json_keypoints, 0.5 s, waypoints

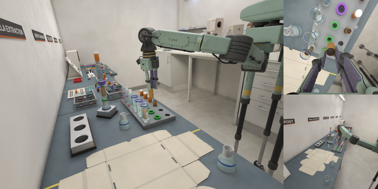R 811 11 964, -1 -1 -100, -79 -61 1, 23. Base. Camera 937 729 1200, -9 -93 -36, -99 13 -8
{"arm": {"points": [812.1, 11.9, 1083.7, 828.3, 24.5, 963.4, 793.8, -2.0, 963.9]}, "base": [0.0, 0.0, 0.000]}

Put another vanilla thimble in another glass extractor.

{"arm": {"points": [877.1, 30.2, 1109.6, 891.8, 44.4, 989.6, 862.8, 14.9, 989.7]}}
